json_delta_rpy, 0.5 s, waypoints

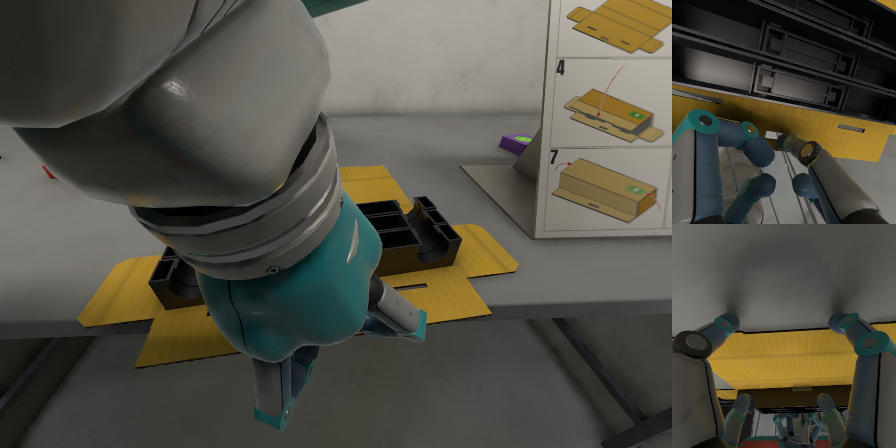R 532 -101 36, -45 13 -88, -80 -49 33, 104, tips 0 -59 123, 59 0 123, 0 59 123, -59 0 123. L 269 -67 12, 20 -24 -95, 73 -61 31, 6, tips 0 0 123, 19 0 91, 0 -20 91, -19 0 91. Base. Head -21 36. Camera 159 -31 186, 75 -29 -59, -36 -93 0

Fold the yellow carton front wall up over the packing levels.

{"right": {"position": {"x": 0.0, "y": 0.4, "z": -3.6}, "rotation": {"roll": -0.1, "pitch": 0.0, "yaw": 0.1}, "thumb": {"thumb_x": 0.0, "thumb_y": 0.2, "thumb_z": 0.0}, "index": {"index_x": 0.2, "index_y": 0.0, "index_z": 0.4}, "middle": {"middle_x": 0.0, "middle_y": 0.5, "middle_z": 0.4}, "ring": {"ring_x": -0.5, "ring_y": 0.0, "ring_z": 0.4}}, "left": {"position": {"x": -3.9, "y": 1.1, "z": -6.6}, "rotation": {"roll": 0.6, "pitch": 0.4, "yaw": -0.7}, "thumb": {"thumb_x": 0.0, "thumb_y": 0.3, "thumb_z": 0.2}, "index": {"index_x": 0.1, "index_y": 0.0, "index_z": -0.1}, "middle": {"middle_x": 0.0, "middle_y": -0.1, "middle_z": 0.5}, "ring": {"ring_x": -0.4, "ring_y": 0.0, "ring_z": -0.3}}, "base": {"forward": -0.3, "left": 0.0, "turn_left": 0.0}}
